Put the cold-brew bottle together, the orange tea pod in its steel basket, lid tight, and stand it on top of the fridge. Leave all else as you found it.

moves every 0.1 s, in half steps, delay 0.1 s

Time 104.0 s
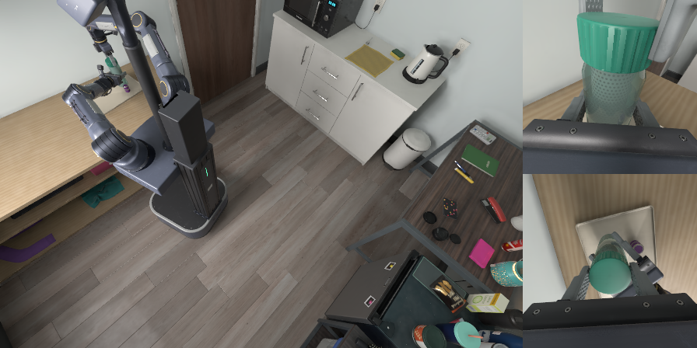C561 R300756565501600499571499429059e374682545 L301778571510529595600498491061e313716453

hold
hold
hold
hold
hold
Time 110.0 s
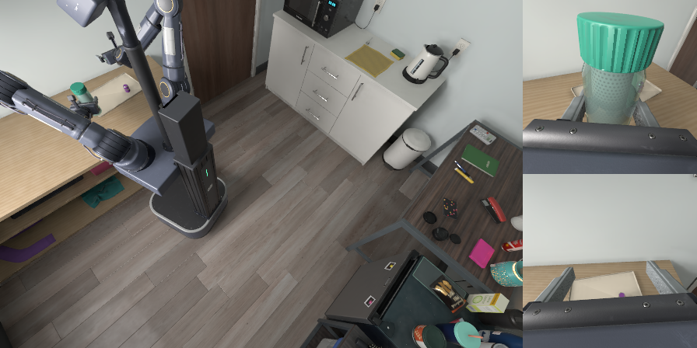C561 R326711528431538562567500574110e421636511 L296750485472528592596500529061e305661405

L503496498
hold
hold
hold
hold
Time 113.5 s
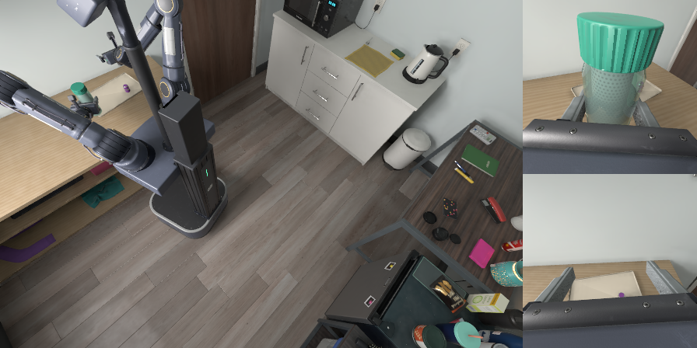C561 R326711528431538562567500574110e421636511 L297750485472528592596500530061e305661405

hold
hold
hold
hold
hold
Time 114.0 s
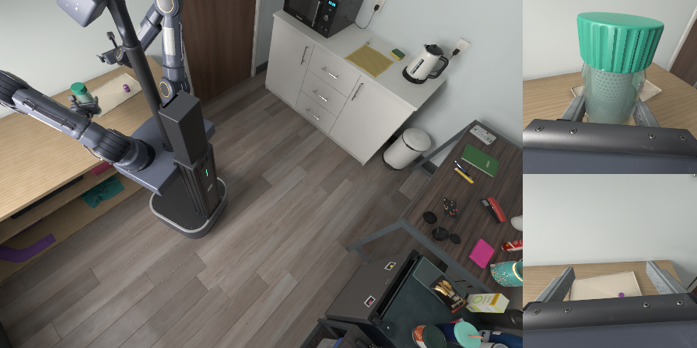C561 R326711528431538562567500574110e421636511 L297750485472528592596500530061e305661405

hold
hold
hold
hold
hold
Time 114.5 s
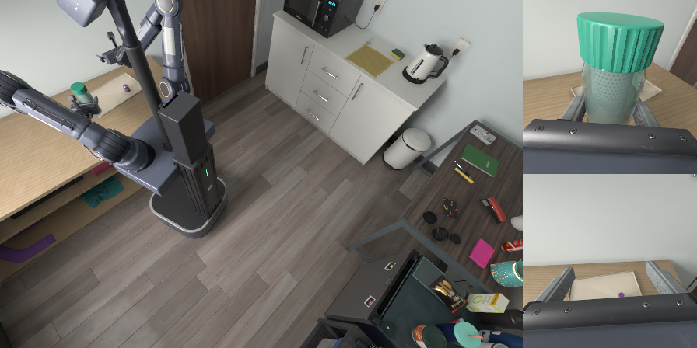C561 R326711528431538562567500574110e421636511 L297750485472528592596500530061e305661405

hold
hold
hold
hold
hold
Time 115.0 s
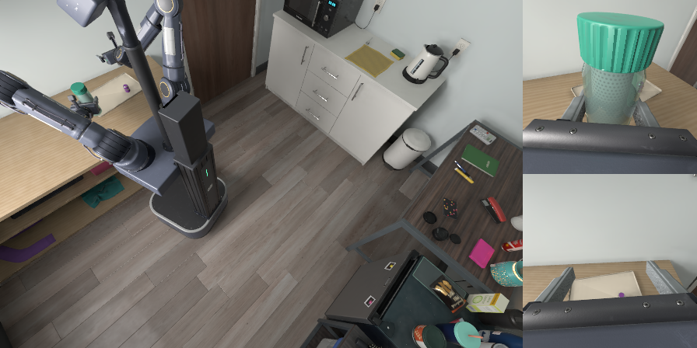C561 R326711528431538562567500574110e421636511 L297750485472528592596500530061e305661405

hold
hold
hold
hold
hold
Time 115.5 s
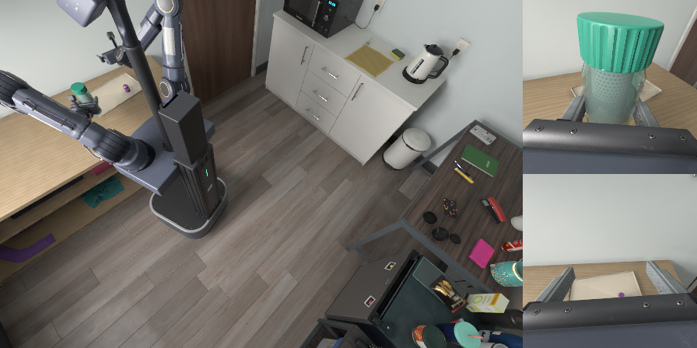C561 R326711528431538562567500574110e421636511 L297750485472528592596500530061e305661405

hold
B500500499
B500500495
B500500491
B500499486
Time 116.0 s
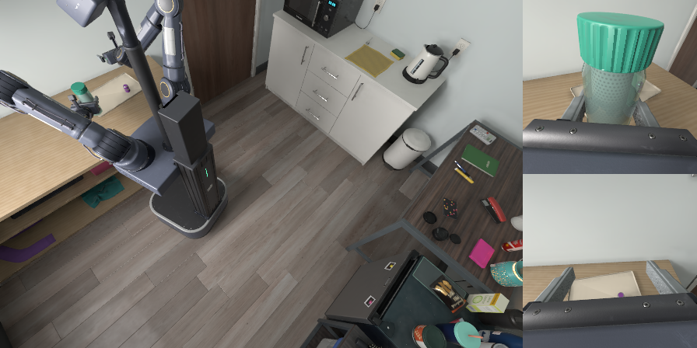C561 R327711529432538563568500574110e421636511 L297750486473528592596500529061e305661405

B499499482
B499499478
L502496499 B499499474
B500499470
B500499466
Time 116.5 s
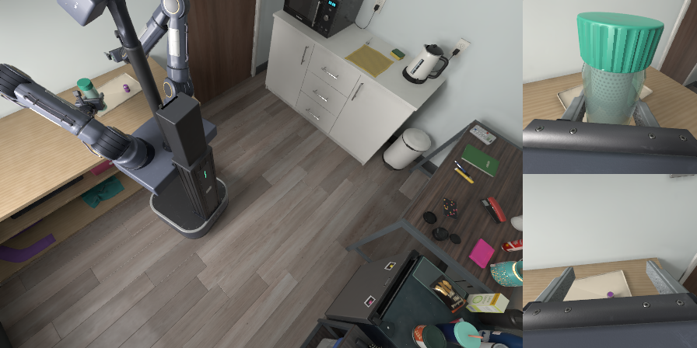C561 R335711535437538568573500568110e428636510 L302750494479528594598500521061e304661412

B499499461
B499498457
B499498454
B499498450
B499498446
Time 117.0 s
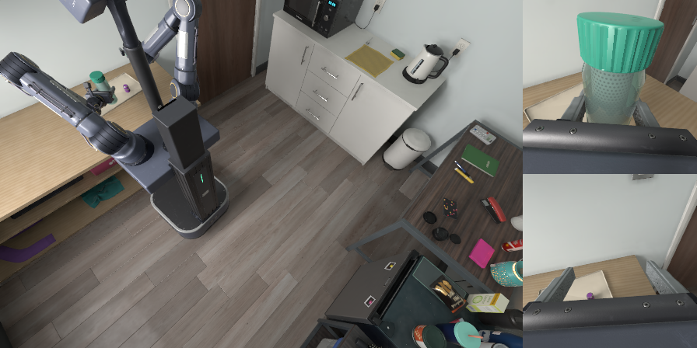C561 R352711544447538576582501557110e440636507 L314750509493528596600500507061e304661427

B499497442
B499497439
B498498436
B498498434
B498497429
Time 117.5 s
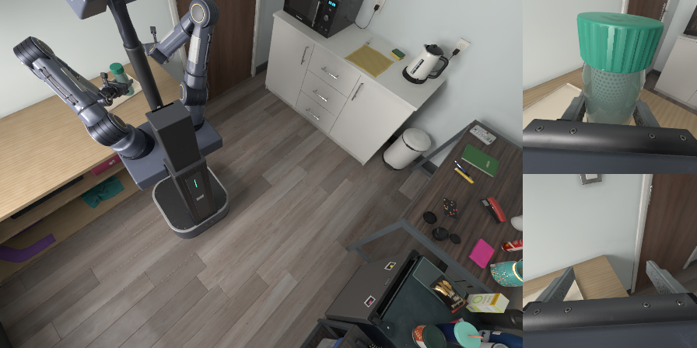C561 R380711554465538586592501538110e457636499 L335750528514528595599500485061e307661449

B499497428
B498497424
B498497422
B498497420
B498497418
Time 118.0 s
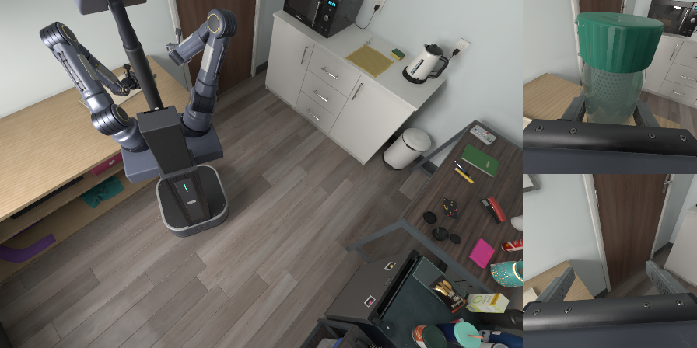C561 R416711557489538592599501512110e475636484 L366750544539528588591500460061e318661475

B498497417
R501498497 B498496414
B498496414
B498497413
B498497410
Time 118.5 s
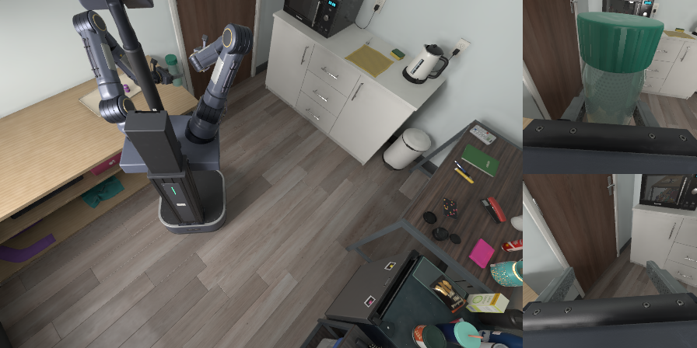C561 R456711549517538591598501482110e491636461 L404750551563528572575500434061e338661500

B498497408
B498496408
B498496407
B498496406
B498497407
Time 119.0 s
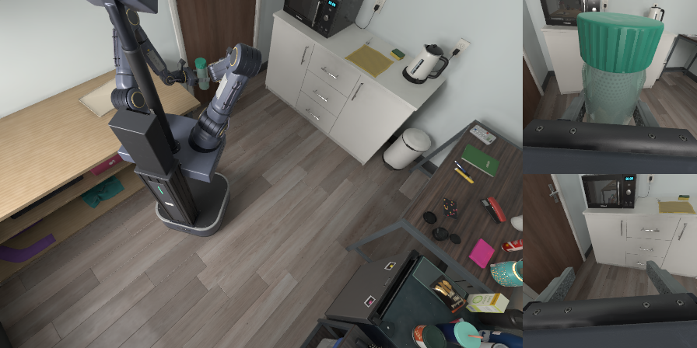C561 R495711527545538581587501451110e499636433 L446750546583528548550500413061e367661518

B498497407
B498496407
B498496406
B497496407
B497497411
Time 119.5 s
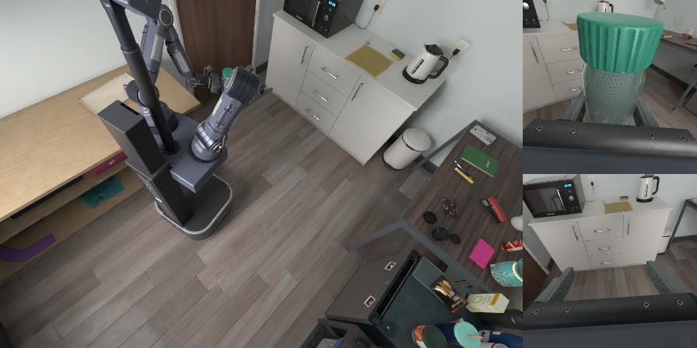C561 R525711493569538561566501425110e498636403 L485750527594528518518500402061e401661527

B498497411
B498497413
B498496412
B498496415
B498497415
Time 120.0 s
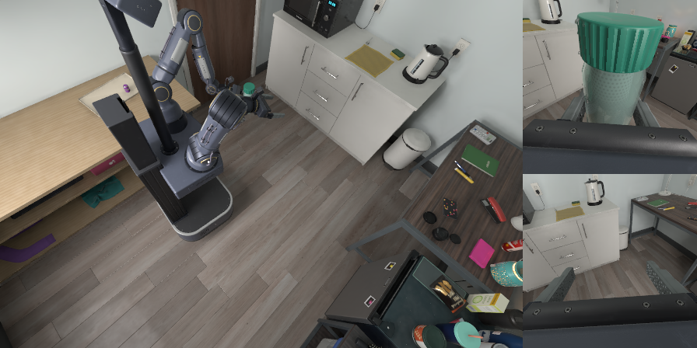C561 R541711453585538537539501408110e487636376 L514750498595528487487500401061e434661524

B498497419
B498497421
B499497423
B499497424
B498497427
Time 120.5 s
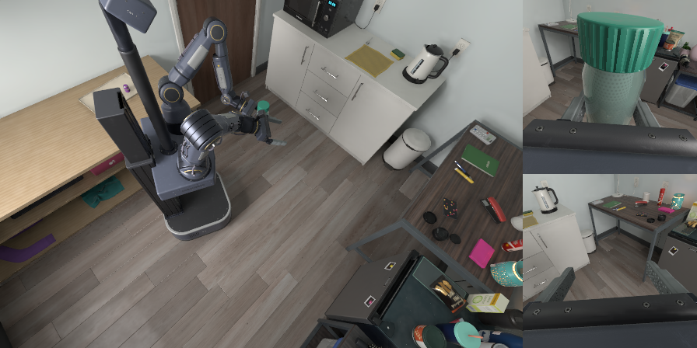C561 R544711415592538511512501401110e471636356 L532750465588528461459500409061e463661513

B498497430
B498498434
B499498437
B499498441
B499497443
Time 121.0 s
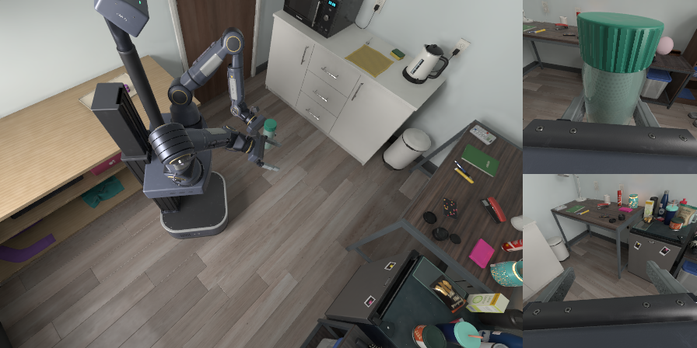C561 R539711383592538489487501401110e453636343 L538750435576528441438500421061e484661497

B499498446
B499498451
B499498455
B499498457
B499499462
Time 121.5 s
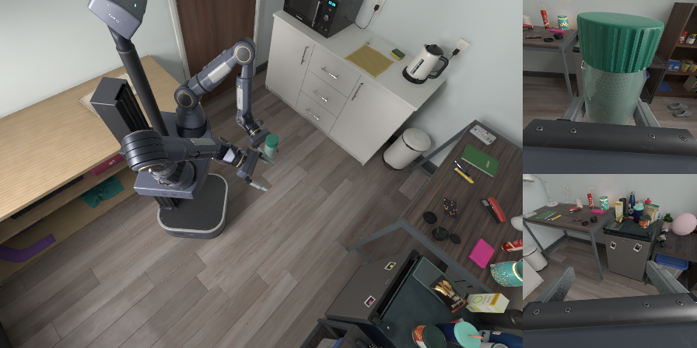C561 R529711360588538472470501405110e437636336 L539750411564528428425500434061e497661482

B499499466
B499499470
B500499474
B500499478
B500499482
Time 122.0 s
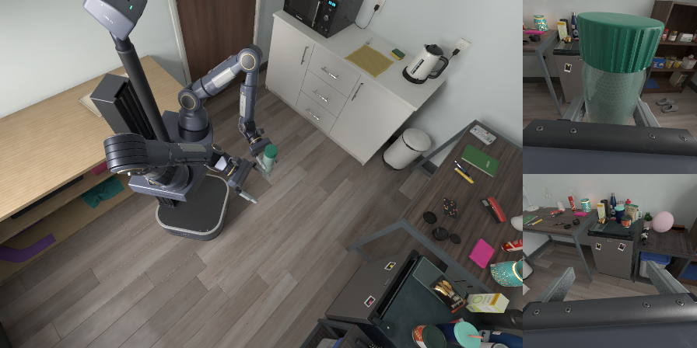C561 R522711347585538462459501409110e427636334 L536750397555528421418500443061e503661471

B499499487
B499500491
hold
hold
hold
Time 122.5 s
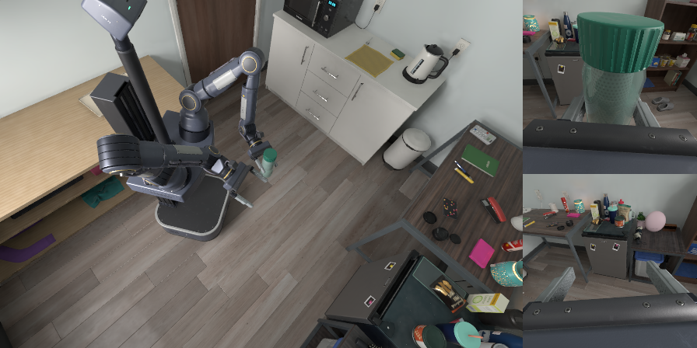C561 R519711343583538459456501410110e423636333 L535750392552528419416500445061e505661467

hold
hold
hold
hold
hold
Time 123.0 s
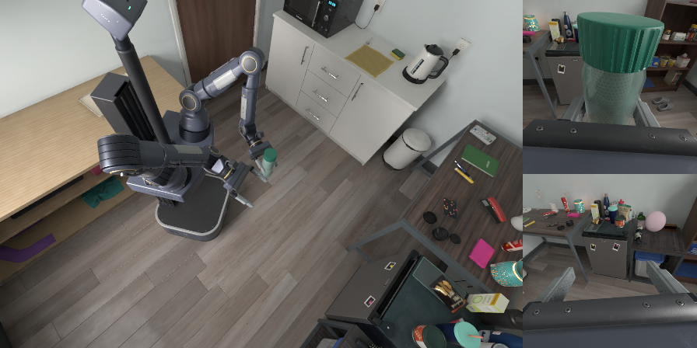C561 R519711343583538459456500410110e423636333 L535750392552528420416500445061e505661467

hold
hold
hold
hold
hold
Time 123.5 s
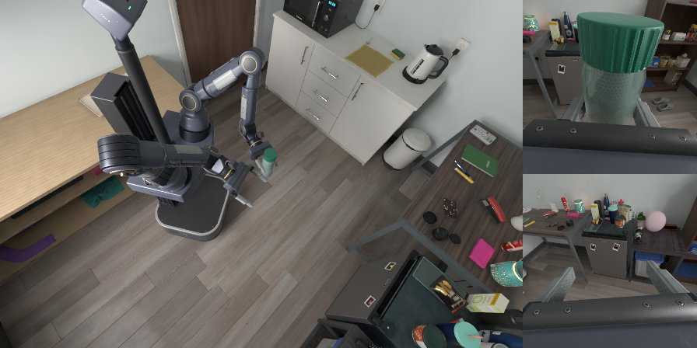C561 R519711343583538459456500410110e423636333 L535750392552528420416500445061e505661467

hold
hold
hold
hold
hold
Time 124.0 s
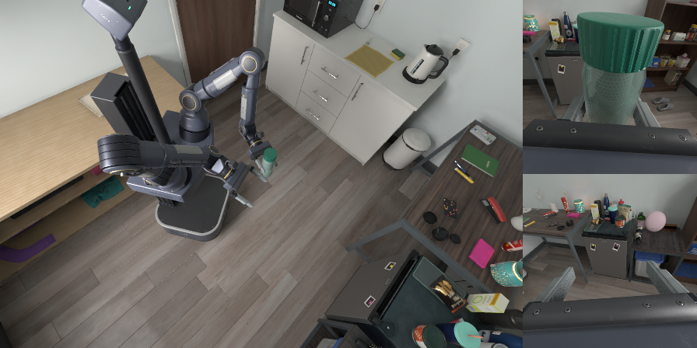C561 R519711343583538459456500410110e423636333 L535750392552528420416500445061e505661467

hold
hold
hold
hold
hold
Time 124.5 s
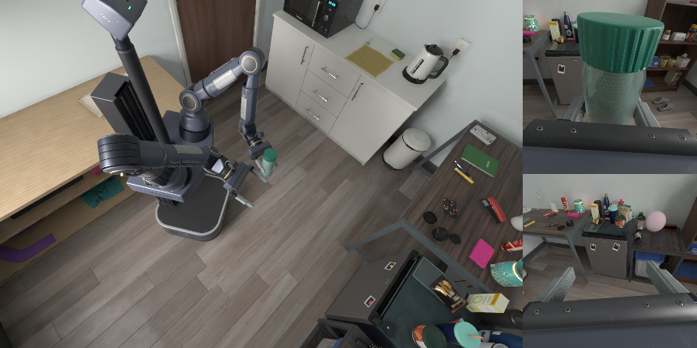C561 R519711343583538459456501410110e423636333 L535750392552528419416500445061e505661467

hold
hold
hold
hold
hold
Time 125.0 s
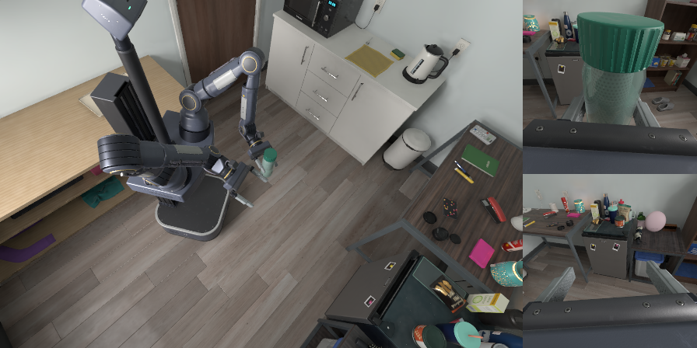C561 R519711343583538459456500410110e423636333 L535750392552528419416500445061e505661467

hold
hold
hold
hold
hold
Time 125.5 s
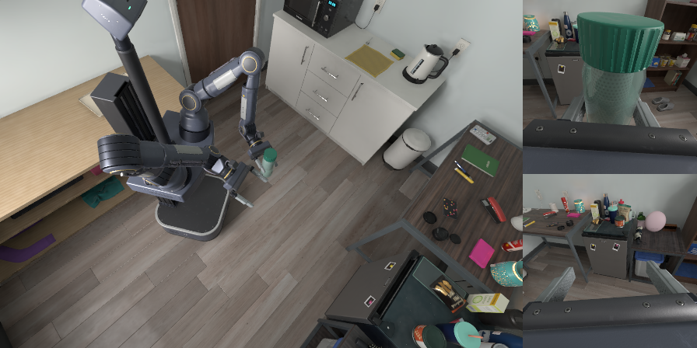C561 R519711343583538459456500410110e423636333 L535750392552528419416500445061e505661467

hold
hold
hold
hold
hold
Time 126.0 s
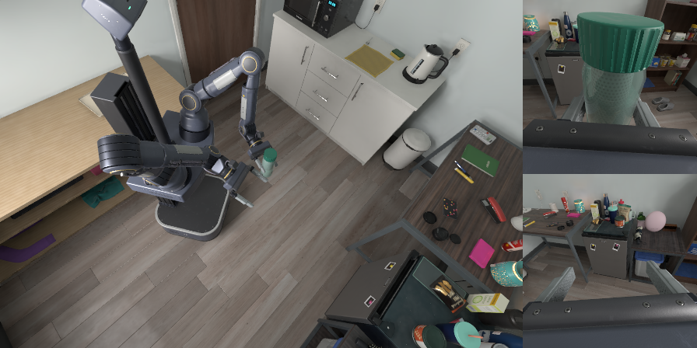C561 R519711343583538459456500410110e423636333 L535750392552528419416500445061e505661467

hold
hold
hold
hold
hold
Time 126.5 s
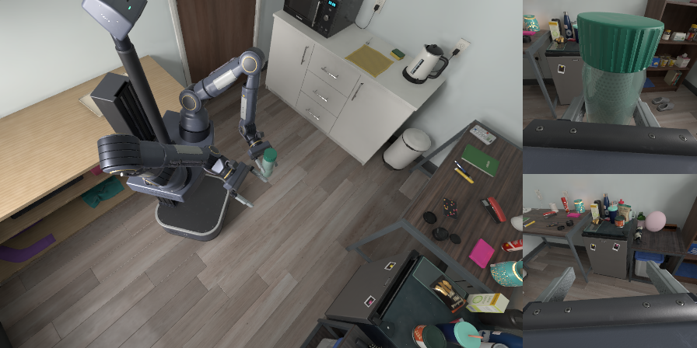C561 R519711343583538459456500410110e423636333 L535750392552528419416500445061e505661467

hold
hold
hold
hold
hold
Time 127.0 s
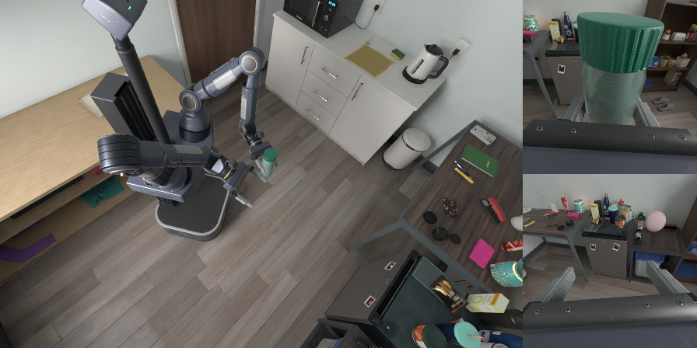C561 R519711343583538459456500410110e423636333 L535750392552528419416500445061e505661467

hold
hold
hold
hold
hold
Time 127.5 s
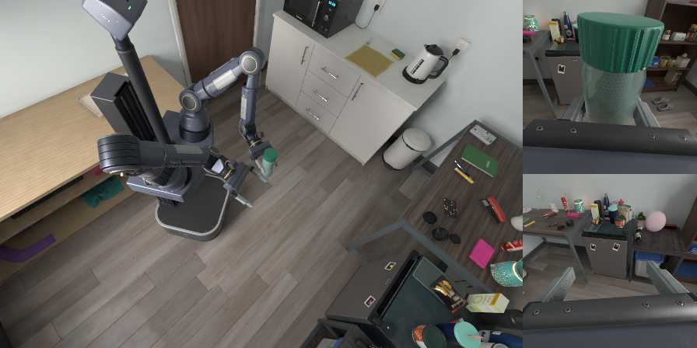C561 R519711343583538459456500410110e423636333 L535750392552528419416500445061e505661467

hold
hold
hold
hold
hold
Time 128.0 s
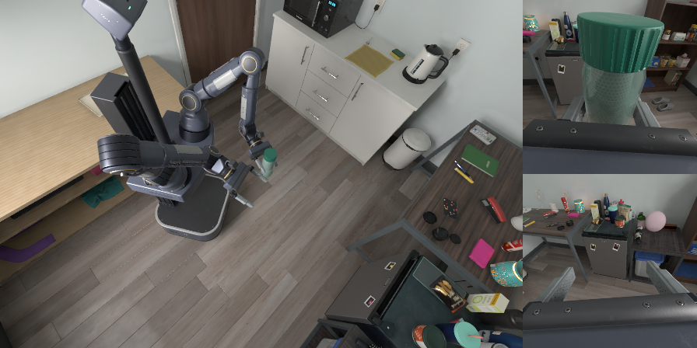C561 R519711343583538459456501410110e423636333 L535750392552528420416500445061e505661467

hold
hold
hold
hold
hold
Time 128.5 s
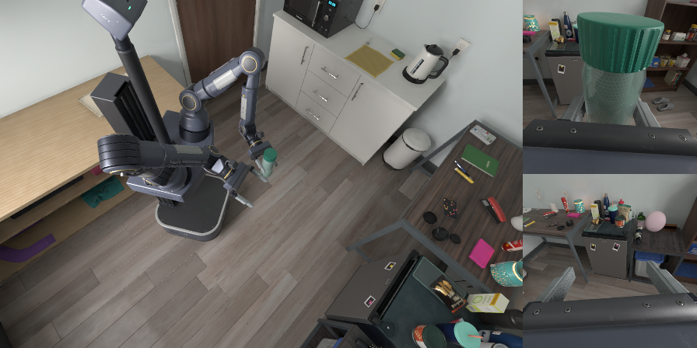C561 R519711343583538459456500410110e423636333 L535750392552528419416500445061e505661467

hold
hold
hold
hold
hold
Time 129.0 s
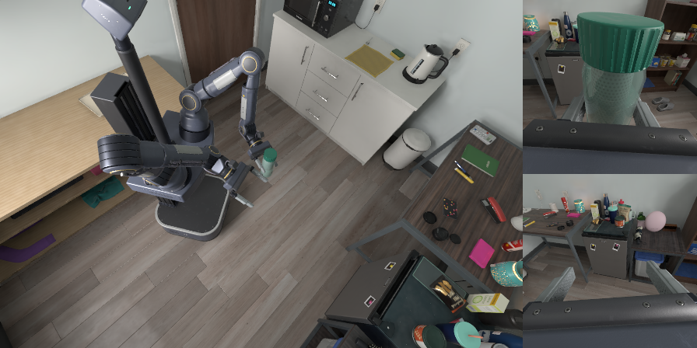C561 R519711343583538459456500410110e423636333 L535750392552528420416500445061e505661467

hold
hold
hold
hold
hold
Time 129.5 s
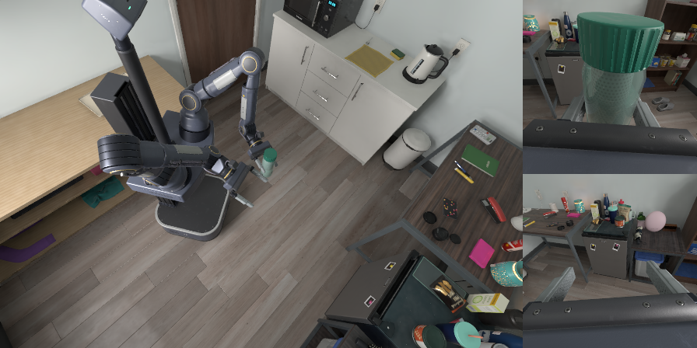C561 R519711343583538459456500410110e423636333 L535750392552528420416500445061e505661467

hold
hold
hold
hold
hold
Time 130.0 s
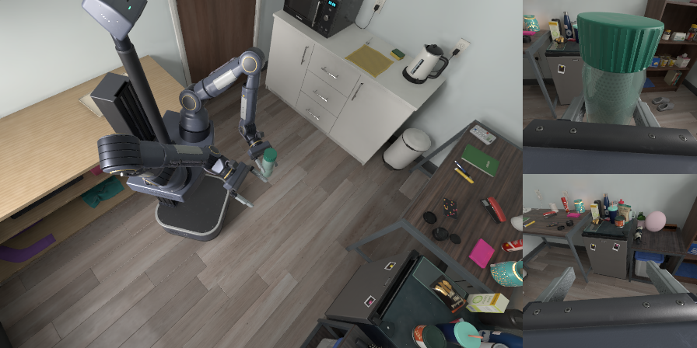C561 R519711343583538459456500410110e423636333 L535750392552528419416500445061e505661467

hold
hold
hold
hold
hold
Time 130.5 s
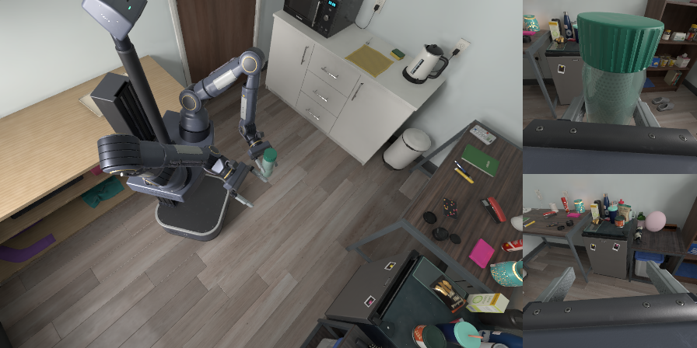C561 R519711343583538459456500410110e423636333 L535750392552528420416500445061e505661467

hold
hold
hold
hold
hold
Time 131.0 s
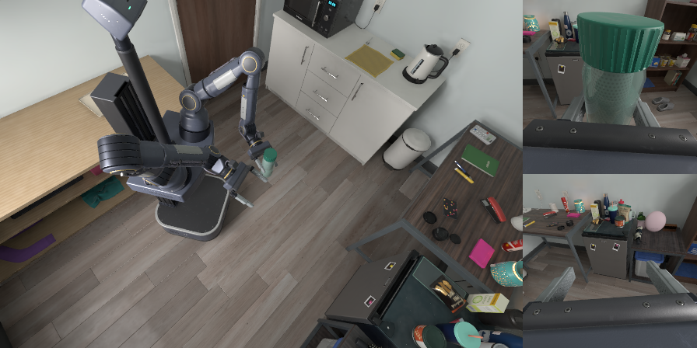C561 R519711343583538459456500410110e423636333 L535750392552528419416500445061e505661467

hold
hold
hold
hold
hold
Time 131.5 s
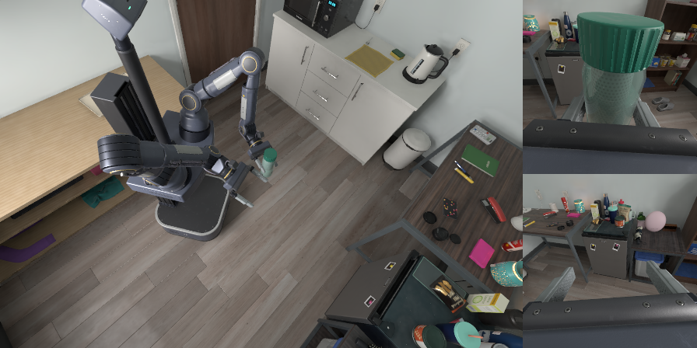C561 R519711343583538459456500410110e423636333 L535750392552528419416500445061e505661467

hold
B502500500
B506500499
B513499497
B521498496
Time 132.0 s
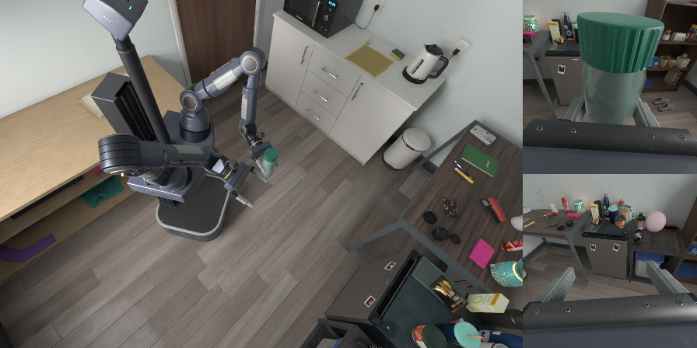C561 R520711342583538459456501410110e424636333 L537750392552528419416500446061e506661467

B528497495
B534497494
B541497493
B547496492
B551496491
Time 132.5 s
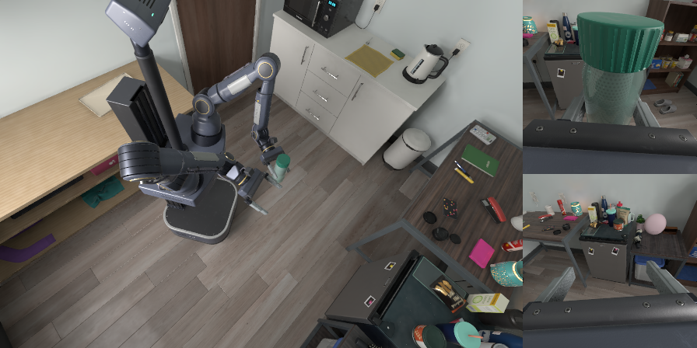C561 R535711335582538457454501411110e437636328 L552750384551528418415500447061e521661460

B556495490
B562495489
B565494488
B569494487
B572494487
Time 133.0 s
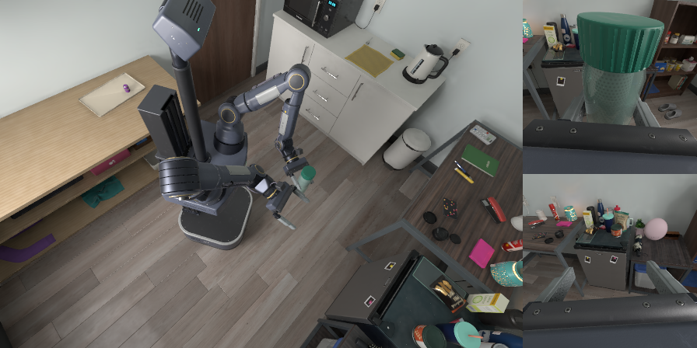C561 R561711321581538454450500413110e462637318 L581750370547528416413500451061e551661448

B574494487
B576493486
B576493486
B578493486
B576493487
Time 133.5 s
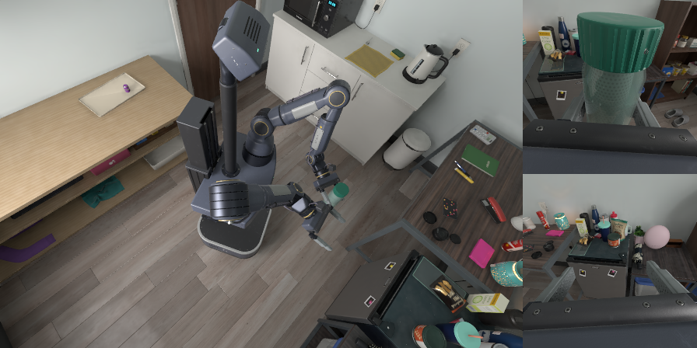C561 R593711302578538450446501416110e493636305 L615750350543528414411500455061e589661429

B575493487
B572494487
B571494487
B567494488
B566494488
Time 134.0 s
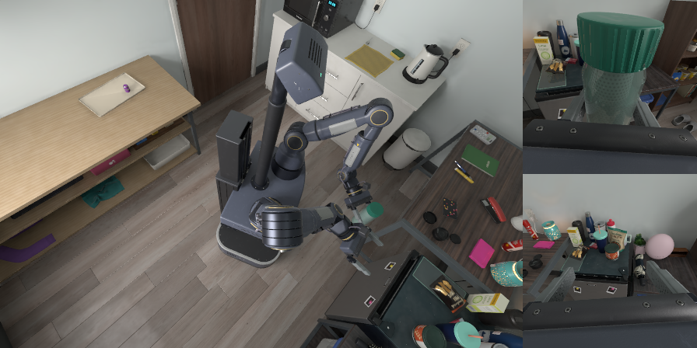C561 R624711283576538447442500418110e524636290 L648750329539528412409500459061e626661410

B560495489
B557495490
B550496491
B544496492
B537497493
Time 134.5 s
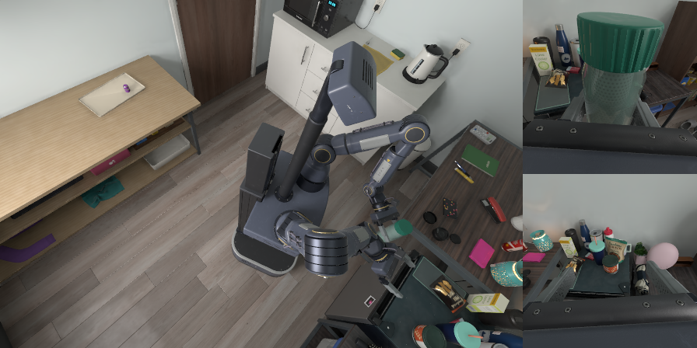C561 R647711266574538444439500421110e549636276 L673751311536528411407500463061e655661392

B533497494
B526498495
B519499497
B511499498
hold
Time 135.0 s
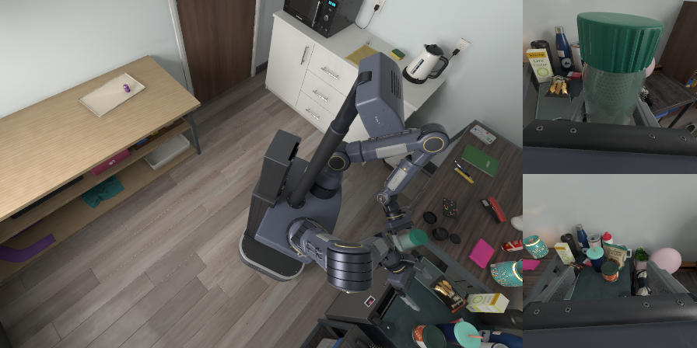C561 R658711258573538443438501422110e561636269 L684751303534528410407500464061e670661383

hold
hold
hold
hold
hold
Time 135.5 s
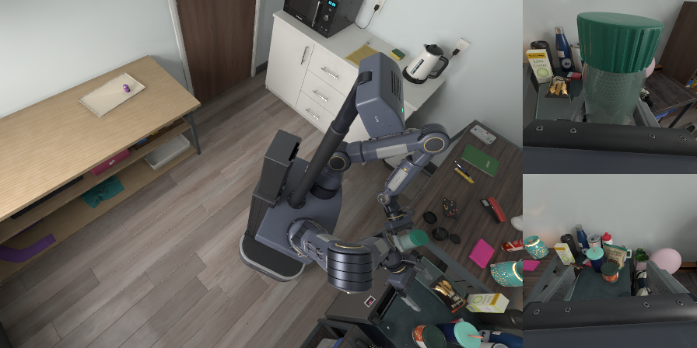C561 R658711258573538443438501422110e562636268 L684750303534528410407500464061e671661382

hold
hold
hold
hold
hold
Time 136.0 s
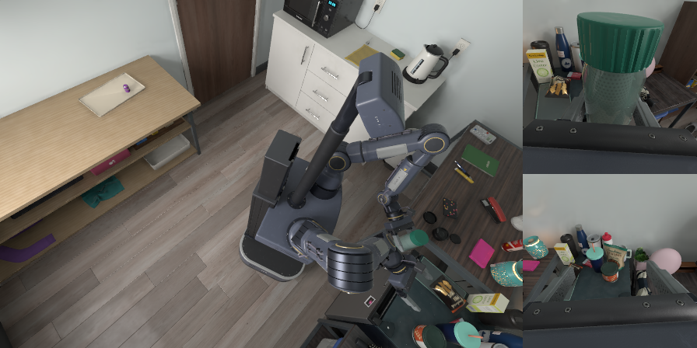C561 R658711258573538443438500422110e562636268 L684750303534528410407500464061e671661382

hold
hold
hold
hold
hold
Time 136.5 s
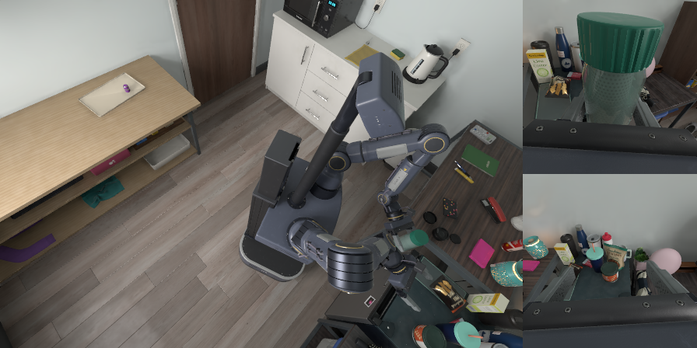C561 R658711258573538443438500422110e562636268 L685750303534528410407500464061e671661382

hold
hold
hold
hold
hold
